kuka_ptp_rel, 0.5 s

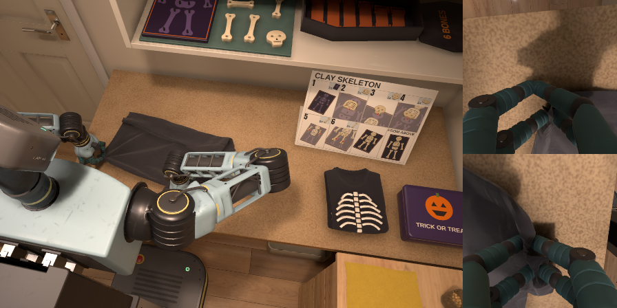R joints 67 45 -115 120 -128 65 90, 297 -141 54, 0 0 -100, -100 4 0, 0, tips 19 -20 129, 19 -4 127, -19 4 127, -19 -11 128. L joints 59 55 -100 109 -121 64 61, 369 218 46, 0 0 -100, 100 -4 0, 0, tips 18 -2 129, 19 -11 130, -19 3 128, -19 19 129. Torso joints 822. Base. Camera -107 -388 1164, 47 9 -88, 19 -98 0

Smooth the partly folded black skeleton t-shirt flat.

R: PTP_REL {A1 -1.29, A2 1.49, A3 -2.08, A4 5.37, A5 -4.92, A6 1.57, A7 3.88}
L: PTP_REL {A1 -3.11, A2 4.89, A3 -1.61, A4 8.52, A5 -6.27, A6 0.42, A7 6.35}
L: GRIP(0.5)
